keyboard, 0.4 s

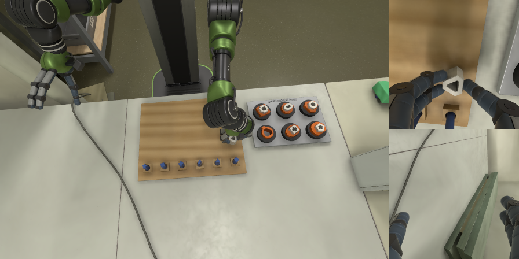R -436 487 282, -15 53 -84, -10 -85 -52, 126, tips 0 -75 146, 12 74 147, -12 74 147. L 106 691 224, -3 100 0, 100 3 4, 22, tips 0 20 146, 12 -18 147, -12 -20 147. Base. Camera 742, -5 93 35, 100 6 0

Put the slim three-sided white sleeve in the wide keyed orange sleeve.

L> r5 e1 x19 thumb 0 -14 -6 index 0 10 -4 middle 0 10 -4
